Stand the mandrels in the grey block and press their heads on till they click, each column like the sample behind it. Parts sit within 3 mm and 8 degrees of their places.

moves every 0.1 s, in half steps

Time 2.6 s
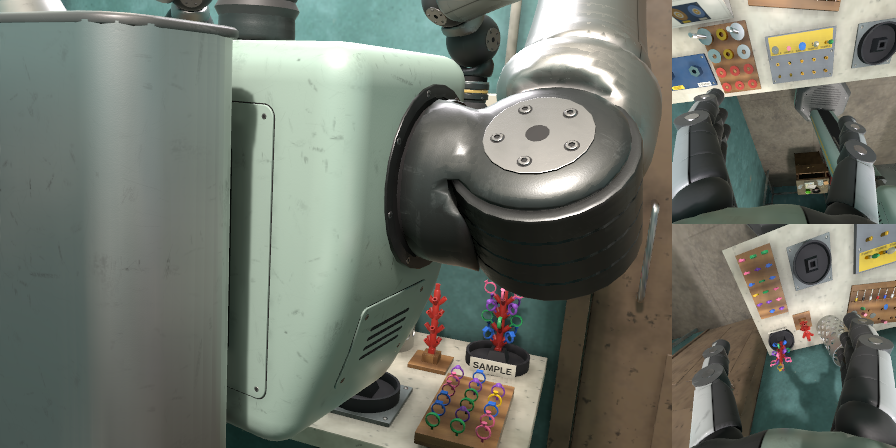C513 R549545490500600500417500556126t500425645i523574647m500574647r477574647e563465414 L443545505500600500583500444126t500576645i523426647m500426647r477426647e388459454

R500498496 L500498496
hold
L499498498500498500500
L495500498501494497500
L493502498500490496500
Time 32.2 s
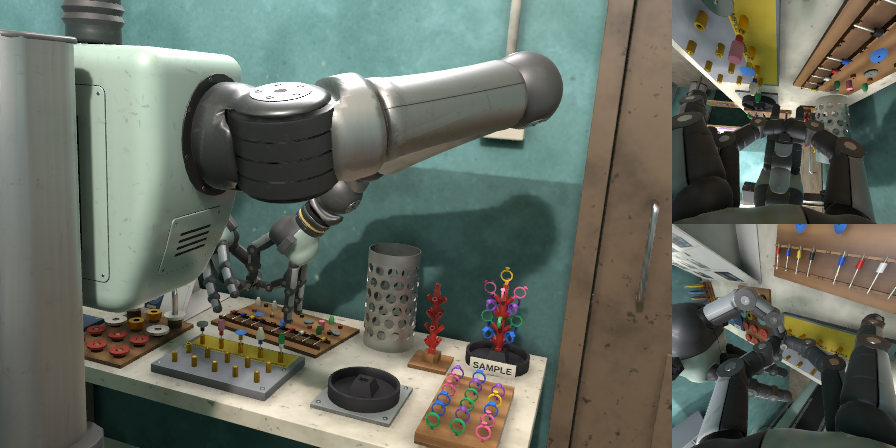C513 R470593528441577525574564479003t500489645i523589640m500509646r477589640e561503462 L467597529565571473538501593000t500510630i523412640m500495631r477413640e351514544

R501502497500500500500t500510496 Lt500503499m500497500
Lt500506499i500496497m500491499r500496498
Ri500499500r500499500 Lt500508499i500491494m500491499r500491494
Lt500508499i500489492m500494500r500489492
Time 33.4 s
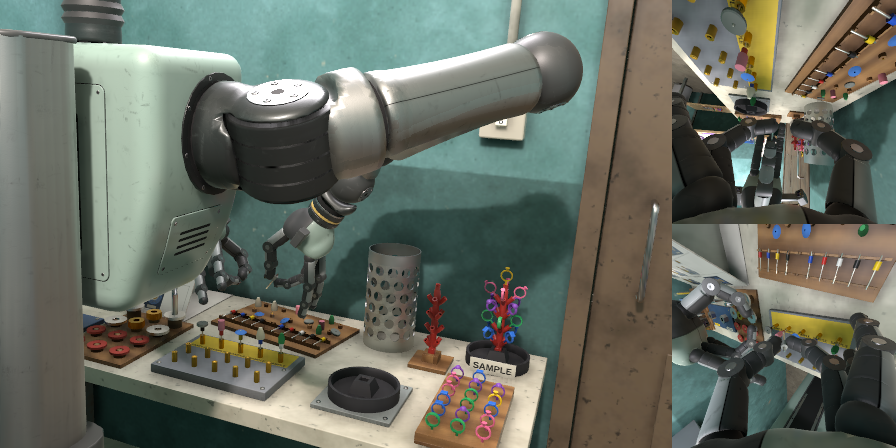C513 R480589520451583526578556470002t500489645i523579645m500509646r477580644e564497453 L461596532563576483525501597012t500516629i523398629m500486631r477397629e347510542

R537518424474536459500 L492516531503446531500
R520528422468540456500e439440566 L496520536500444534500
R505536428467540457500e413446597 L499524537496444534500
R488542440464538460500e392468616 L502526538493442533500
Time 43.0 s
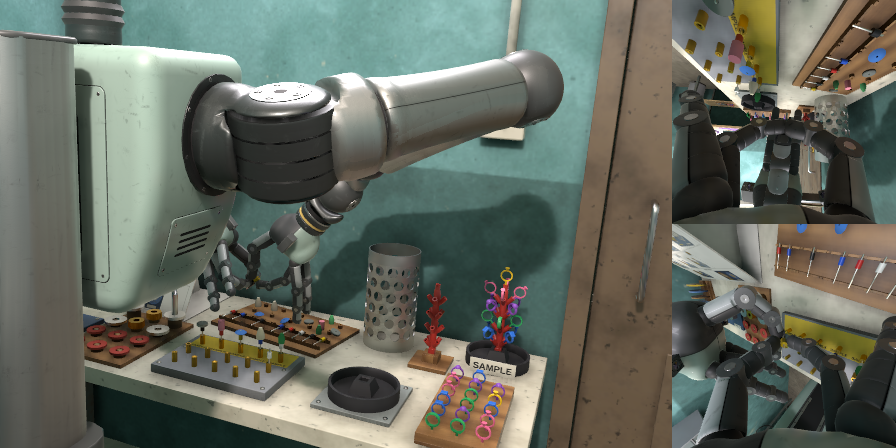C513 R470592528441577524574564480005t500487646i523603629m500510647r477602629e561503461 L467597529566571473537501593000t500508629i523407637m500496631r477406636e351512544

Rt500505497i500499501m500493497r500499501 Lr500502502
Rt500508496i500494505m500488495r500496503 Li500500499
Rt500510495m500485493r500494505 Lr500503502
Ri500494505m500487494r500494505 Li500498498r500502501
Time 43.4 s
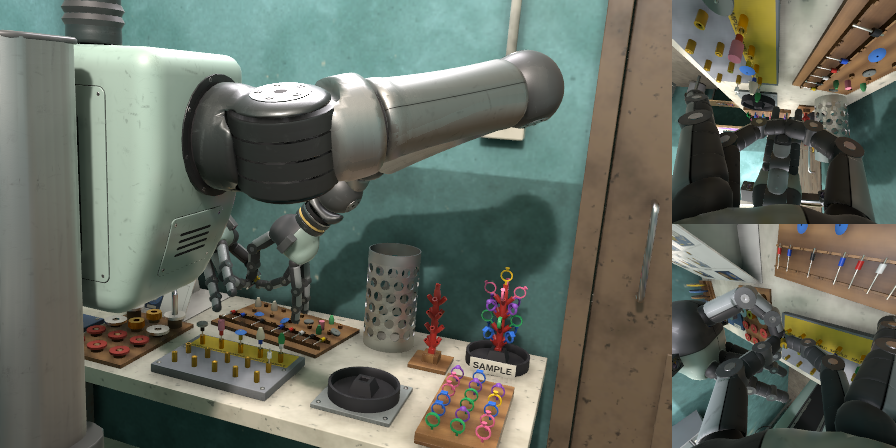C513 R470592528441577525574564480003t500488645i523599633m500509647r477599631e561503461 L467597529566570473537501593000t500508629i523411640m500496631r477408638e351512544

Rt500510496i500494505r500494505
Ri500494505r500494505 Lr500502501
Ri500493505r500493504 Li500494496r500502501
Rt500508497i500495503m500490496r500495503
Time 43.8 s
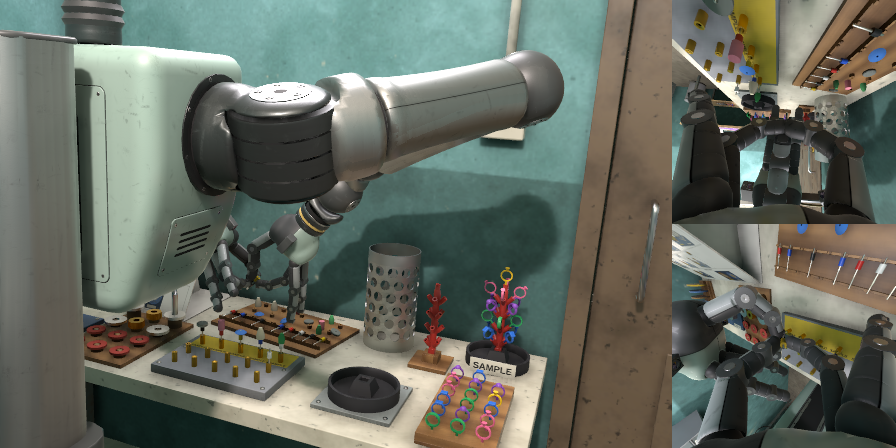C513 R470592528441577525574564480003t500488645i523592638m500508646r477592637e561503461 L467597529566570473537501593000t500508629i523412641m500496631r477411639e351512544

Rt500503499i500501499m500496499r500501499 Li500493495
Rt500499500i500505496m500501500r500505497 Lr500499499
Lr500498499
Rt500499500i500503498
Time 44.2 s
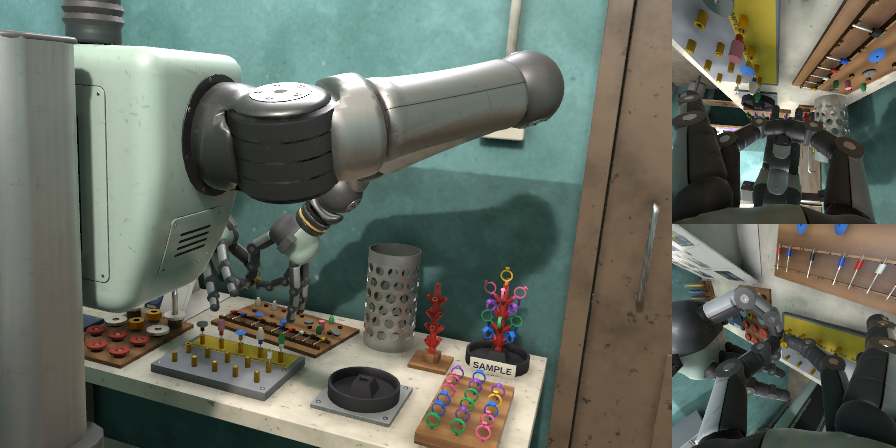C513 R470592528441577525574564480006t500486646i523593637m500510647r477594636e561503461 L467597529566570473537501593000t500508629i523407637m500496631r477411639e351512544

Rm500501500 Li500499499r500501500
Rt500498500m500503500 Lr500503502
Rt500496499m500504499 Li500501500r500503502
Lr500503502
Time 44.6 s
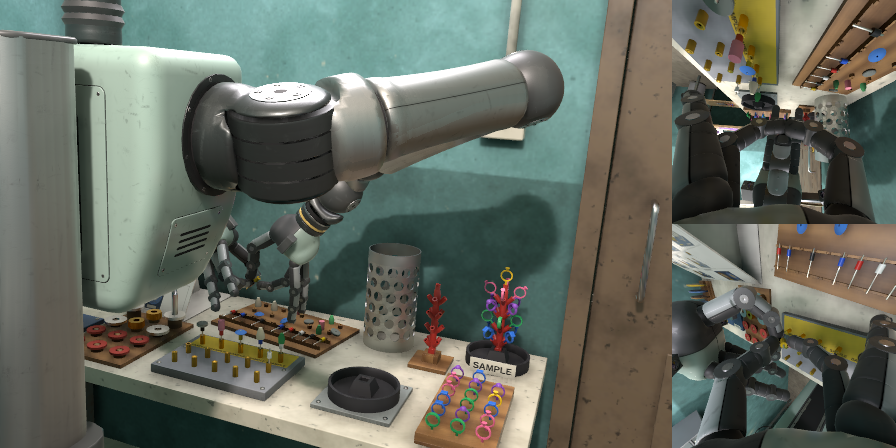C513 R470593528441577525574564480010t500485645i523595636m500512647r477594636e561503461 L467597529566570473537501593000t500508629i523409639m500496631r477412640e350512544

Rt500496500m500501500
Rt500498500
R500500500t500500501
R498500501t500501500i500508493r500508493 Li500496497r500502501
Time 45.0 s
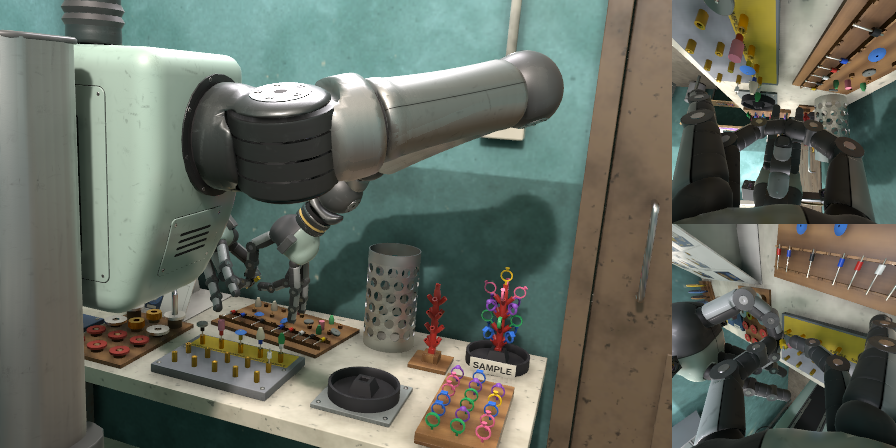C513 R470593528441577525574564480014t500482645i523595636m500513647r477595636e561503461 L467597529566570473537501593000t500508629i523412641m500496631r477414641e350512544

R498500501t500505500m500496500
Rt500506500m500495500 Lr500502501
Rm500495500
Rt500506500m500495500
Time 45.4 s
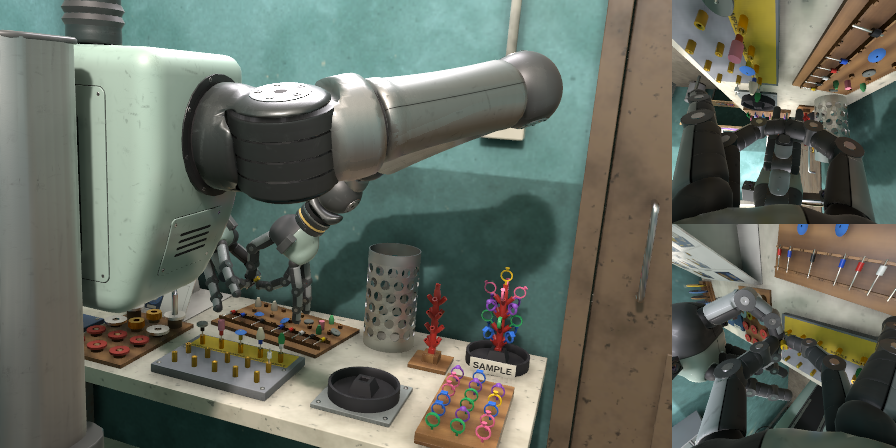C513 R470593528441577525574564480007t500485646i523603629m500510647r477602629e561503462 L467597529566570473537501593000t500508629i523412641m500496631r477416642e351512544

Rt500507499m500500499
Rt500507499m500500499
Rt500508499 Li500495496r500498499
Rt500506498i500499501m500492498r500500501 Li500494496r500497498
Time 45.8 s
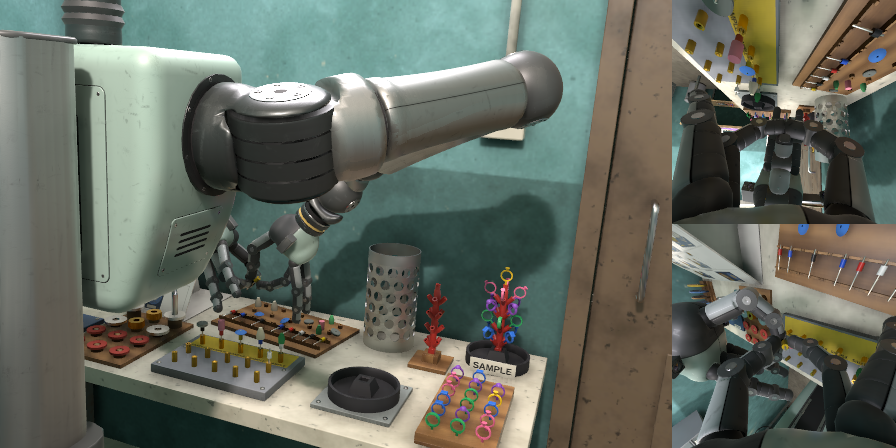C513 R470592528441576525574564480006t500488647i523603629m500512647r477602629e561503462 L467597529566570473537501593000t500509629i523412641m500496631r477416642e351513544

Rt500508496i500495504m500487496r500498502 Li500493495r500496498
Rt500510494i500494505m500483493r500494505 Lr500496497
Ri500494505m500485494r500494505 Lm500504498r500497498
Rt500511495i500494505r500494505 Lt500499499i500500501m500502499r500501500
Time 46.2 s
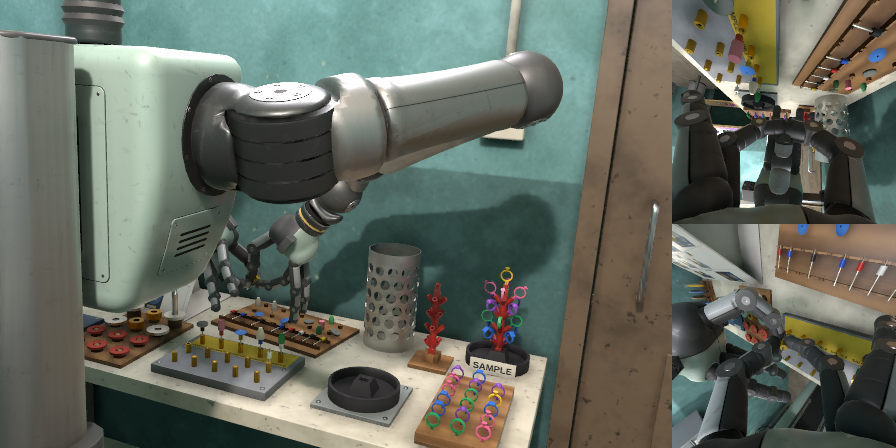C513 R470593528441576525574564480003t500487645i523597634m500508647r477598633e561503462 L467597529566570473537501593000t500509629i523408638m500496631r477412639e351512544

Ri500494505r500494505 Lt500501500i500502501m500499500r500502502
Ri500493505r500493505
Ri500493504r500493504 Lt500501500
Ri500493504r500493504 Lt500501499m500498500
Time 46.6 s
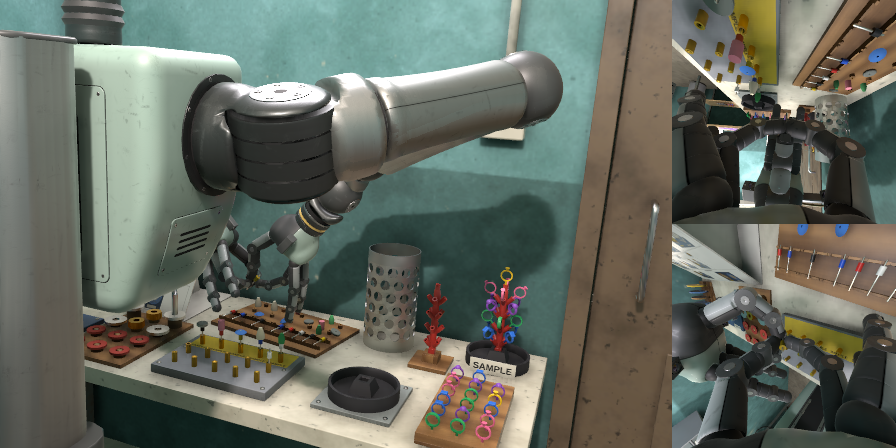C513 R470593528441577525574564480003t500488645i523589640m500508647r477589639e561503462 L467597529566570473537501593000t500511630i523410639m500495631r477414641e351512544

Ri500493504r500493504 Lt500503499m500496500r500501500
Ri500493504r500493504 Lt500507499i500496498m500490500r500496497
Ri500493504r500493504 Lt500508499i500492494r500491493
Rr500493504 Lt500508499i500490493m500494500r500487491
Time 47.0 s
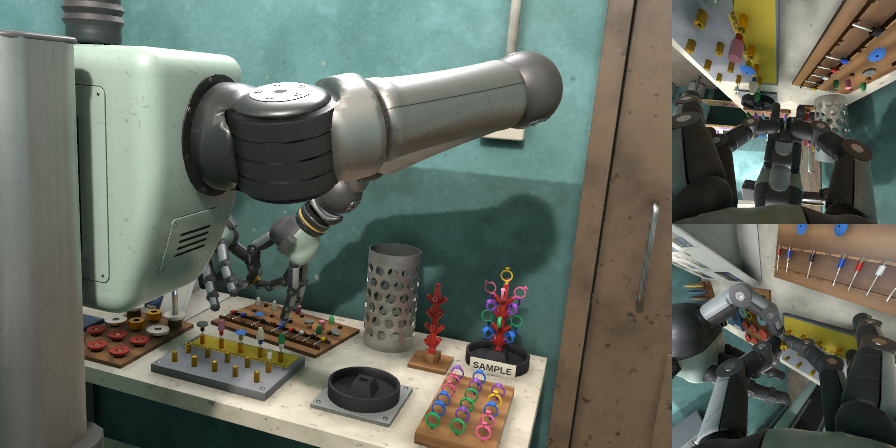C513 R470593528441577525574564480002t500488645i523581644m500508647r477582643e561503462 L467597529566570473537501593012t500517629i523406636m500487631r477409638e351512544

Lt500504499i500492493r500489492
Lt500499500i500494495r500492494
R501496497 L497498499t500496500r500495496
R512488491499502498500e505486490 L486494503501498502500
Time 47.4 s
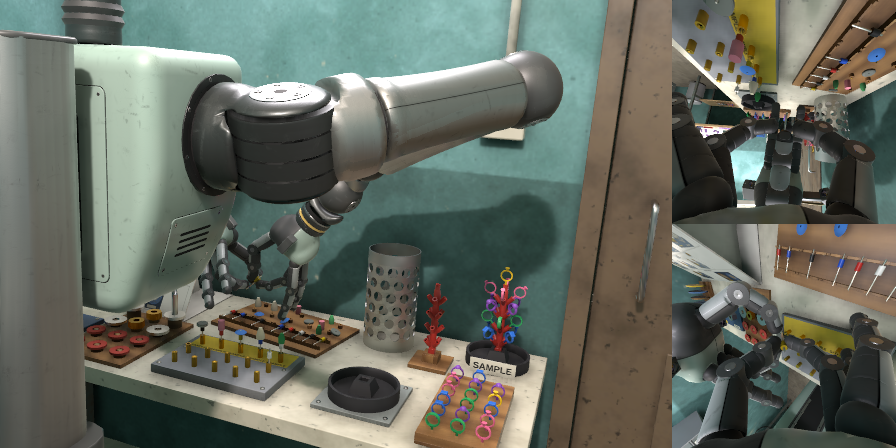C513 R470593528441577525574564480002t500488645i523579645m500508647r477578645e561503462 L466596529566571473537501593014t500517629i523398630m500486631r477398630e350512544

R527478481497504497500e510476475 L471488509501492504500i500499499
R534480470493512488500 L469492514504480509500
R535490457489520476500 L475500518505468518500
R531506441481528467500 L482506526504456526500e521470505
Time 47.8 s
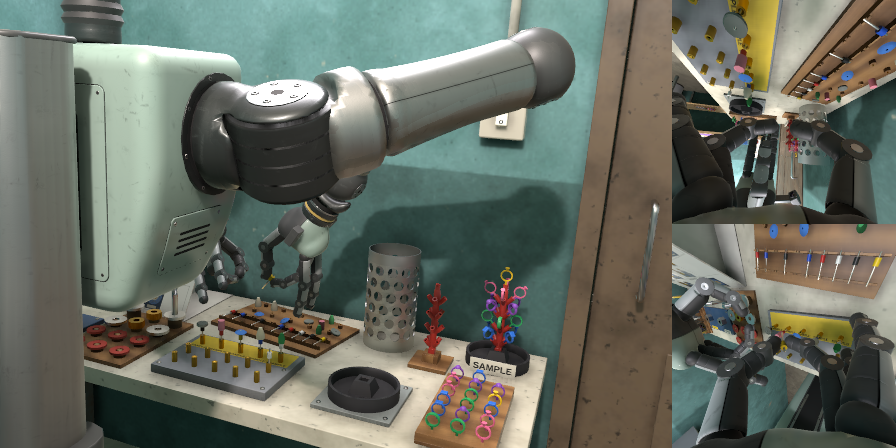C513 R478590520454585526578552467002t500488645i523579645m500508647r477578645e562496456 L460596534562577487519501598012t500516628i523398629m500486631r477398629e346510542

R526518428474536461500 L485514534502448533500e550464513
R513528427471538458500t500509496i500499500m500486493 L488520541500444534500e567468518
R494534434467538459500 L490524542496442534500e580472519
R470536449467536463500 L493528543491442533500e590476517
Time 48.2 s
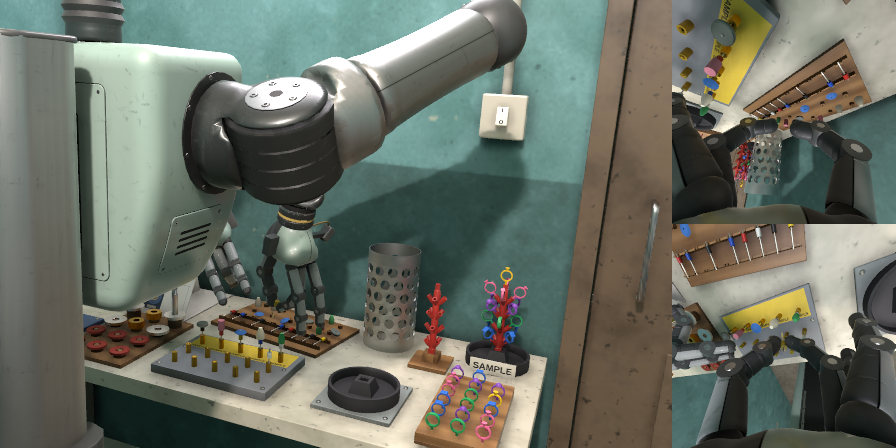C513 R480597505487598513575518436002t500488645i523578645m500508647r477578646e549485469 L457601543541591507476503597012t500516628i523398629m500486631r477398629e358503545

R451536467469532469500 L495530543489442532500
R431532488474526478500 L496530540486442531500
R418528503479520484500 L500532539483442528500
R429522510485512489500 L501536536479444525500
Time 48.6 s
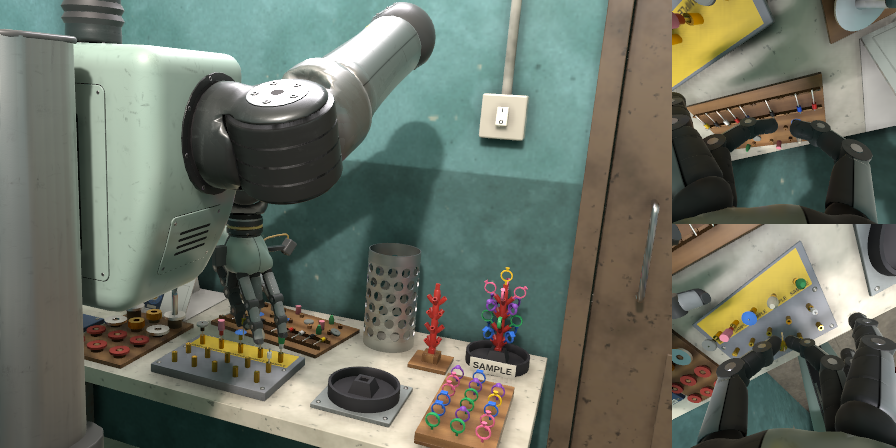C513 R465604504504600495563494423002t500489645i523578645m500508647r477578646e523487490 L456609553517598508436505577012t500516628i523398629m500486631r477398629e377502547

R447516512491508493500 L501538532479446523500
R471518507e465516520 L501536521481456518500
R492524501e485512510 L502530510485468512500
R501518497e500512504 L501528502491484505500
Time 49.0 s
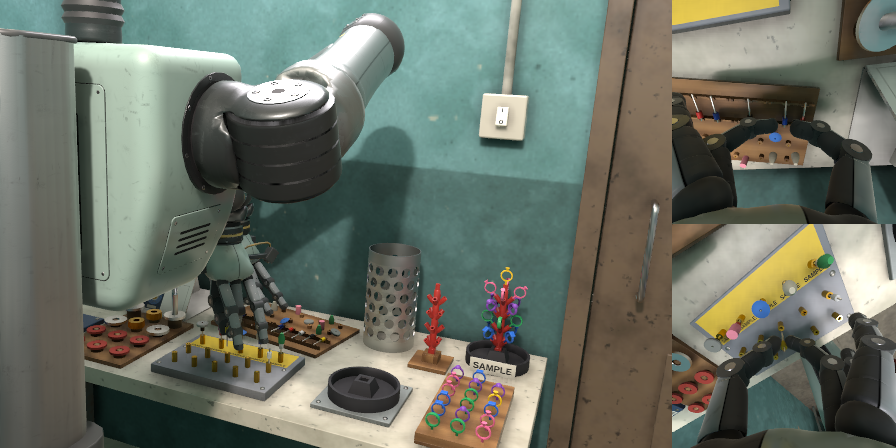C513 R460609505506600492561490421002t500489645i523578645m500508647r477578646e513491496 L456617557504600497416505554012t500516628i523398629m500486631r477398629e388509548

L500526500498496501500
L497518499
L499504498
hold
hold
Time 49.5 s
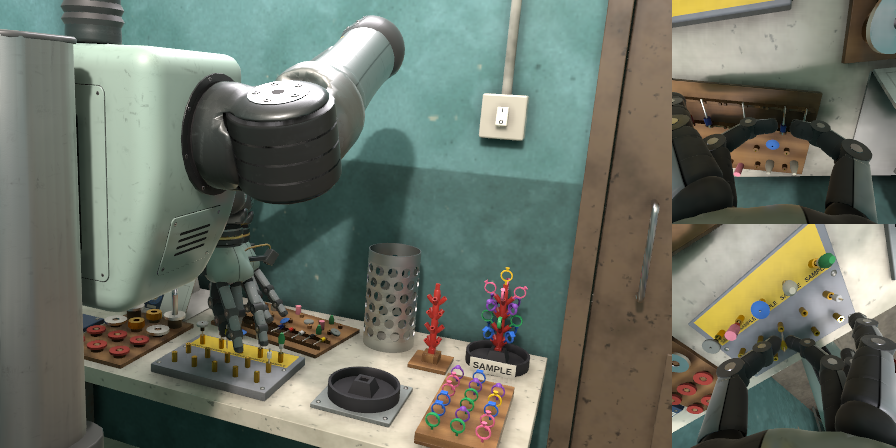C513 R460609505506600493561491421002t500489645i523578645m500508647r477578646e513492496 L456620557504600497416505553012t500516628i523398629m500486631r477398629e389512548

hold
hold
L501498497
hold
Rt500509497m500485493
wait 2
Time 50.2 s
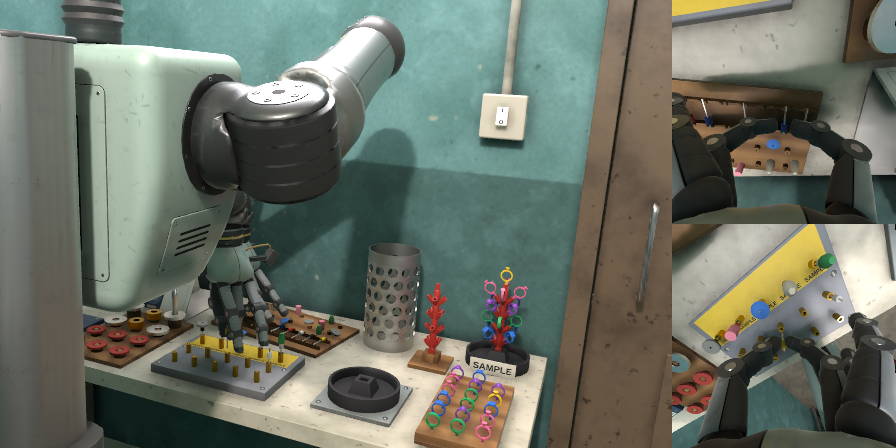C513 R460609505506600493561491421002t500488646i523578645m500508647r477578646e513492496 L456620557504600497416505553012t500516628i523398629m500486631r477398629e389512548

R502500499
R502502499
R504506499
R502508499
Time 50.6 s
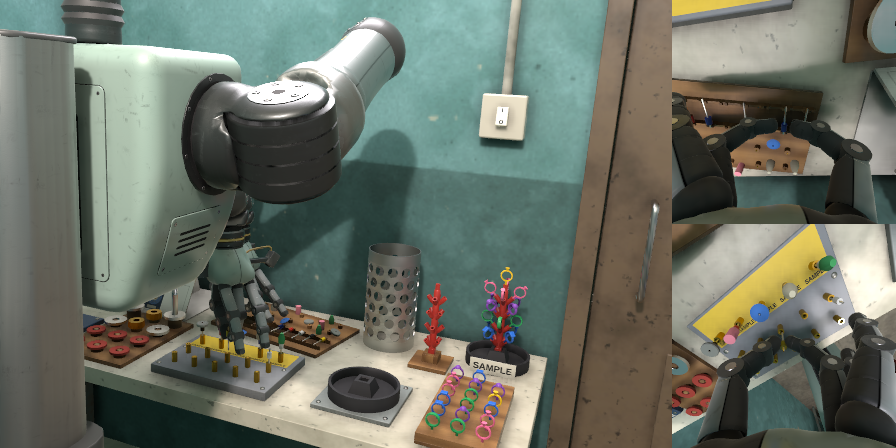C513 R461610505506600492561491421002t500488646i523578645m500508647r477578646e513492496 L456620557504600497416505553012t500516628i523398629m500486631r477398629e389512548

R500508500
R499510498
R501510497
R501510497
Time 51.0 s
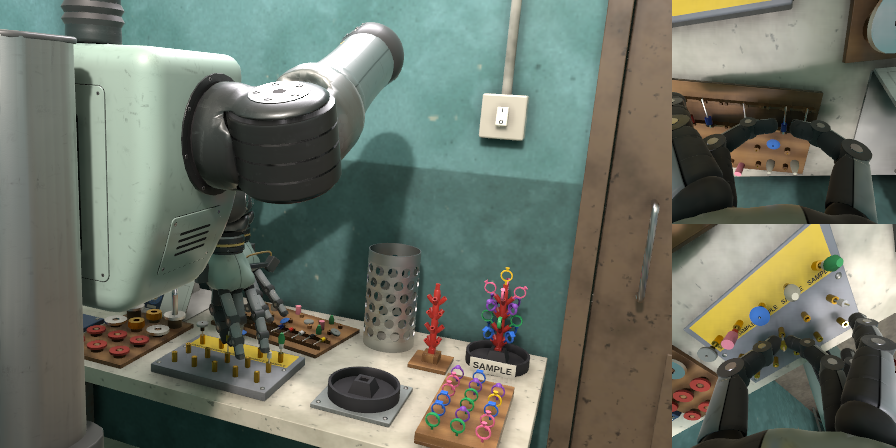C513 R460612506506600493561491421002t500488646i523578645m500508647r477578646e513494497 L456620557504600497416505553012t500516628i523398629m500486631r477398629e389512548

R501510497
R501510497
R501508497
hold
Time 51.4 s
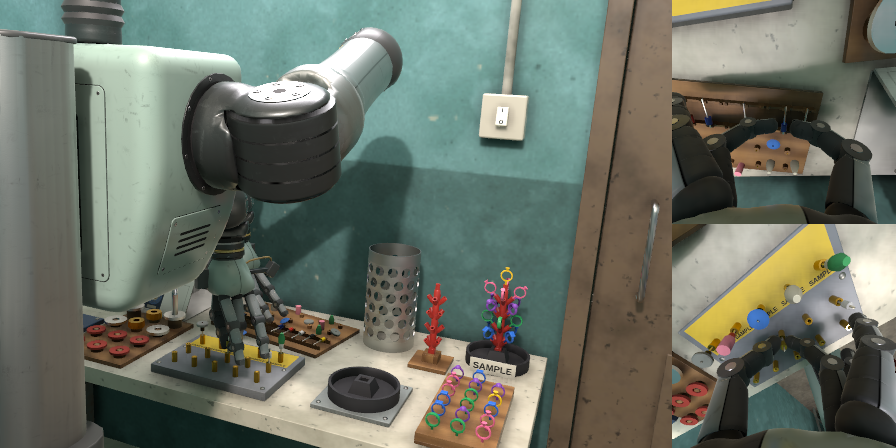C513 R460614506506600493561491421002t500488646i523578645m500508647r477578646e513496497 L456620557504600497416505553012t500516628i523398629m500486631r477398629e389512548

hold
L501506497e506500500
Rt500511496m500482491 L501514497500498500500
Rt500511495 L501518497
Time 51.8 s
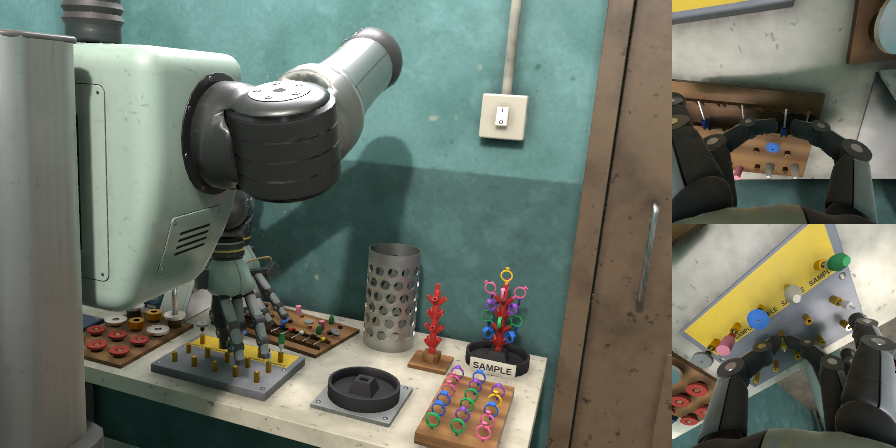C513 R460614506506600493561491421002t500488646i523578645m500508647r477578646e512496497 L456622557504600497415505553012t500516628i523398629m500486631r477398629e390512548

L501518497
L499510498
L499504498
Lt500501501
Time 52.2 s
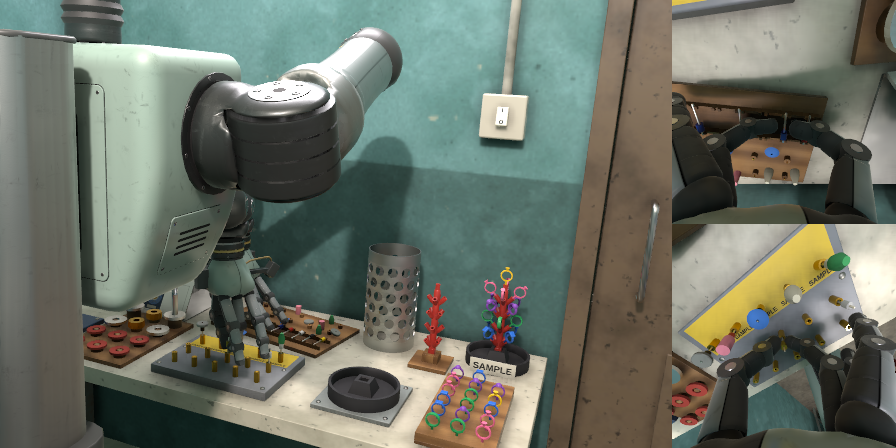C513 R460614505506600493561491421002t500489645i523578645m500508647r477578646e512496497 L456624557504600497415505553011t500515627i523398629m500486631r477398629e391514548

Lt500501502
Rt500508497m500486493 L499504498m500502500
Rt500503499m500495498 Lt500497502m500505500
Rt500499500m500501500 Lt500496501m500505500
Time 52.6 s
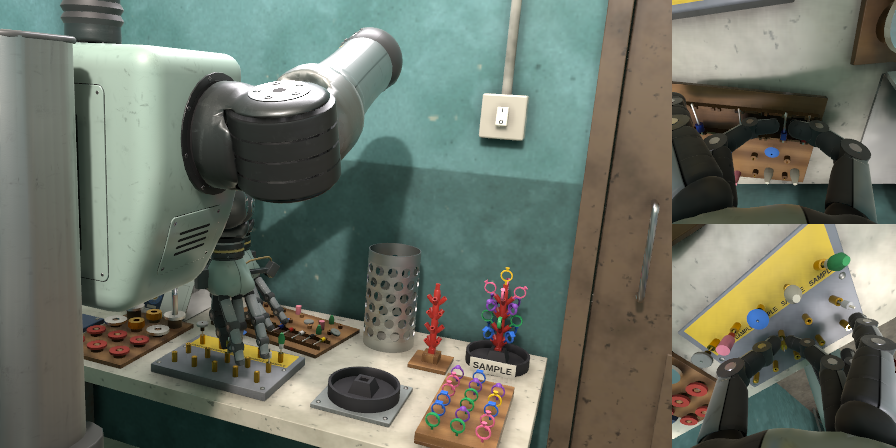C513 R460614505506600493561491421003t500488646i523578645m500509647r477578646e512496497 L456624557504600497415505553007t500513628i523398629m500488631r477398629e391514548

Lm500505500
Rt500499500 Lt500497501m500505500
Rt500499500m500500499 Lt500497501m500505500
Rt500497500m500503500 Lt500497501m500504500
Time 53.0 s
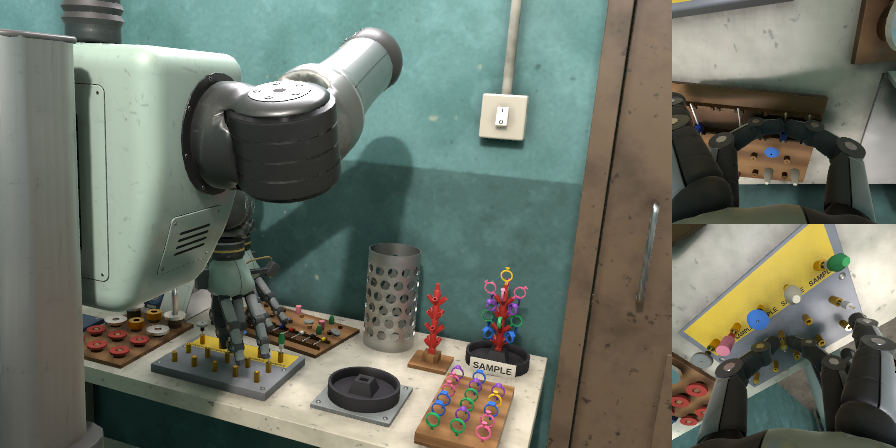C513 R461614506506600493561491421006t500486646i523578645m500510647r477578646e513496497 L456624557504600497415505553000t500509628i523398629m500494631r477398629e391514548

Rt500494499i500508496m500507499r500508496 Lt500497501
Ri500515491m500506500r500514492 Lt500501500m500503498
Rt500497499i500517490r500517489 Lt500499499i500504503m500506496r500502502
Ri500515490r500516489 Li500506505r500504504
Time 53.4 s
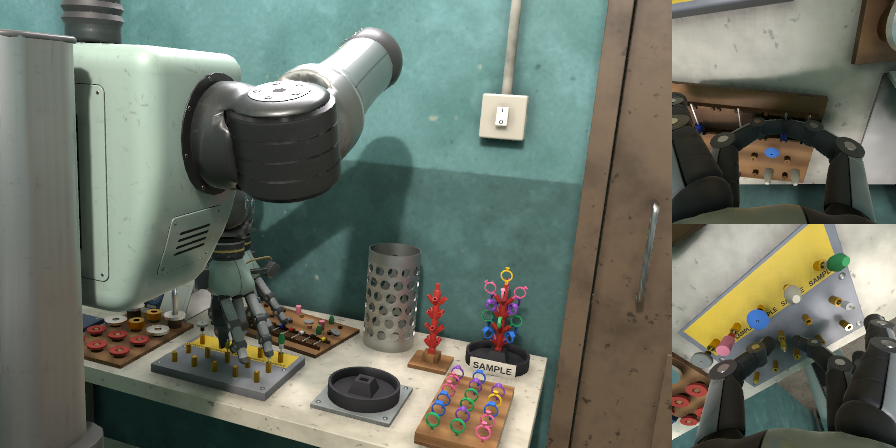C513 R461614505506600493561491421017t500482645i523593637m500516646r477592637e513496497 L456624557504600497415505553000t500509628i523400631m500495630r477398630e391514548

Rt500501500i500511492r500512491 Lt500498499i500506505r500505504
Ri500507494r500508494 L499502496i500505504m500504498
Lt500497499i500505504r500504504
Rr500502498 Li500505504r500506505
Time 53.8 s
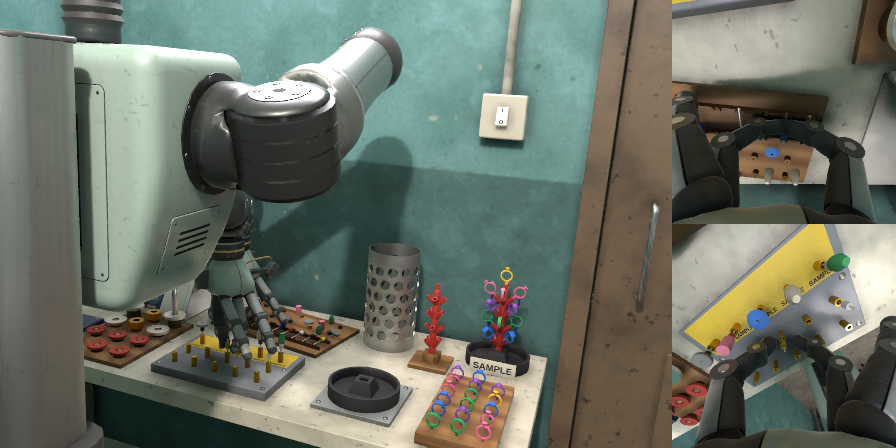C513 R461614506506600493561491421016t500482645i523601630m500516647r477602630e513496497 L456624557505600497415505553000t500509628i523406636m500495630r477400631e390514548

hold
R499492498i500501499 L499498496r500504503
R499476498503498503500r500503497 L496486495503502501500
R505458502508492505500r500503497 L492474495504508500500
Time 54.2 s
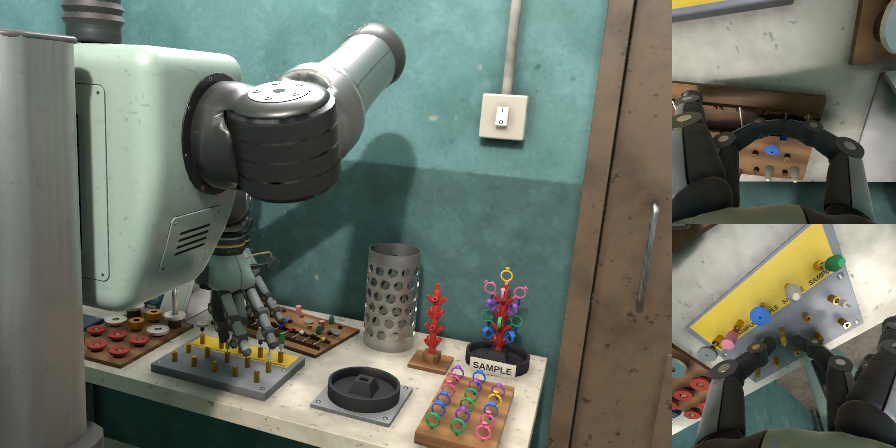C513 R460611506504600494562493422016t500482645i523602629m500516647r477600632e514494497 L456622557505600498416506554000t500508628i523408638m500495630r477406636e389513548

R515448507518484513500r500503497 L485466495509518496500
R527440515525476521500 L478466493515530490500
R543432529532468528500r500503498 L474464488520542486500
R553428538534462534500e645480392 L471462481521550481500e424468492
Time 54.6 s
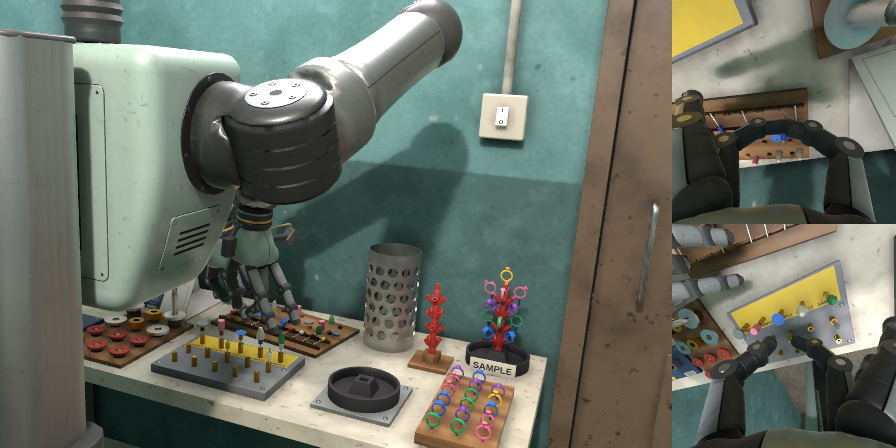C513 R467597512486598514576520438016t500483645i523602629m500516647r477600631e532486484 L451615556515599508433504574000t500508628i523409638m500496630r477408638e379507548

R557430543534460538500r500504496 L474462476519554478500
R550440543530462540500r500502498 L477464472519554476500
R542454542526464541500 L480468469515554473500
R528470539522468536500 L488470468510554470500
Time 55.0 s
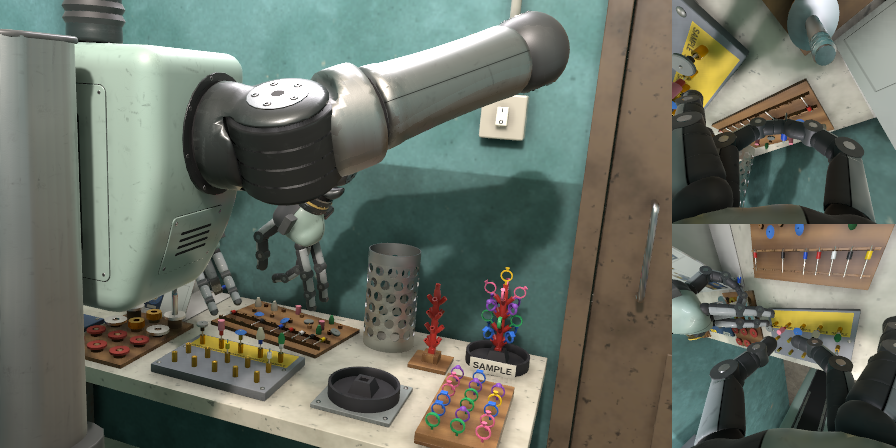C513 R477585521452584526578554468016t500483645i523602629m500516647r477603629e560491458 L447607550537592510470502595000t500508628i523409638m500496630r477408638e357504545

R511490530515476528500 L497472465508554469500e404536472
R496506519510484520500 L506472459505554468500
R485514510 L522472455503554469500
R483514506501498502500e493506522 L540472448499554470500
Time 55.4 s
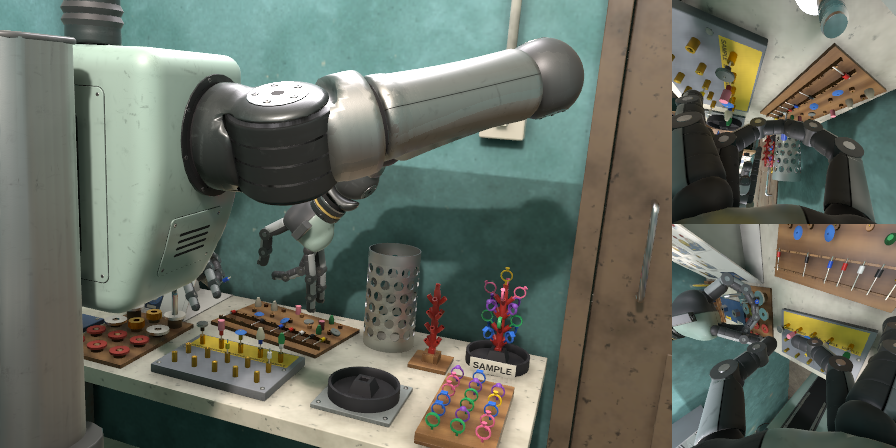C513 R475586526441576525574564480016t500483645i523602629m500516647r477603629e565500454 L451601540558581493511501599000t500508628i523409638m500496630r477408638e341510539

R490508502e492502518 L560474445496548472500
Re500500504 L570480448495538476500
R503500497 L565486456496526484500
L548492469499514492500
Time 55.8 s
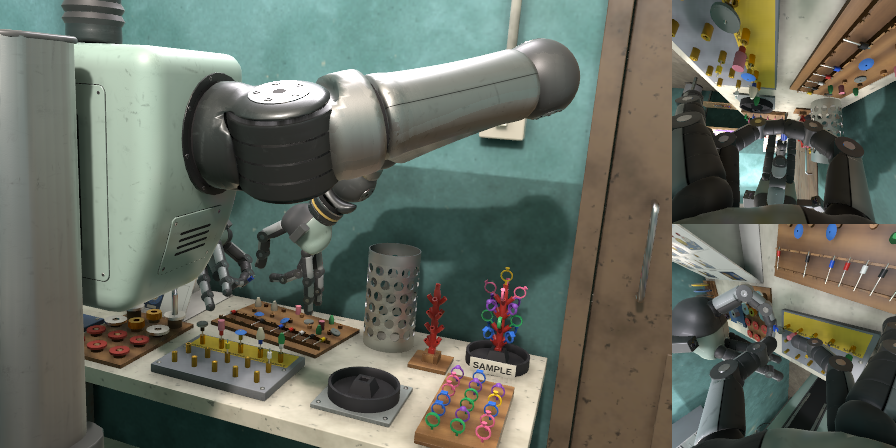C513 R475587526440576525574564479016t500483645i523602629m500516647r477603629e564500455 L465597530565571475536500593000t500508628i523409638m500496630r477408638e347513543

L524496484500506496500t500497498i500499499m500503499
hold
hold
L497498499i500501500
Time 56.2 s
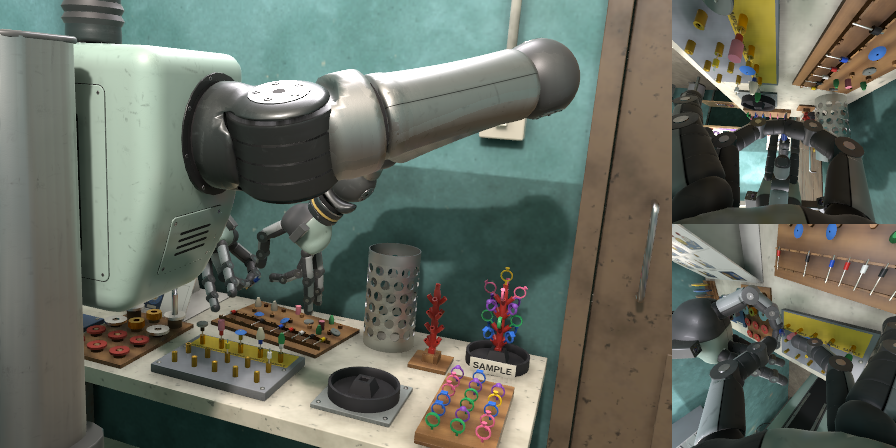C513 R475587526440576525574564479016t500483645i523602629m500516647r477603629e564500455 L467597529566571474537499593000t500508628i523408637m500496630r477408638e350514544

hold
R499500498
R494506500
R486514503
R481520505502500499500
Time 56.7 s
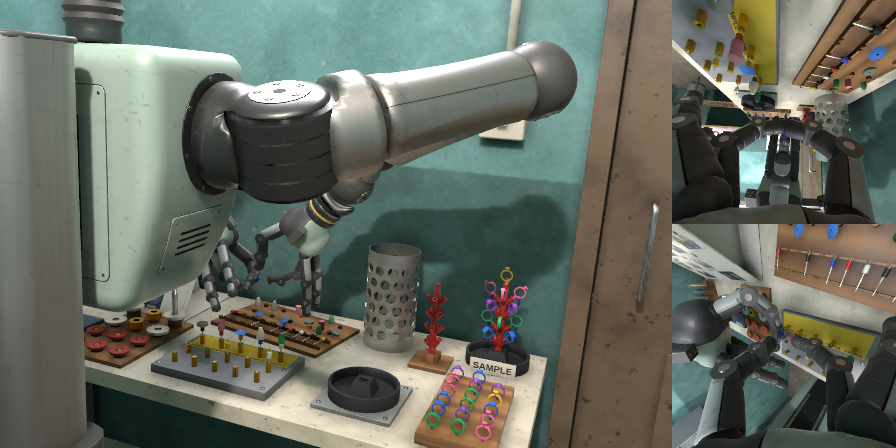C513 R474589526440576525574564479016t500483645i523602629m500516647r477603629e563500457 L467597529566571474537499593000t500508628i523409638m500496630r477408638e350514544

R479522506
R484516504
R490508502
R496502500
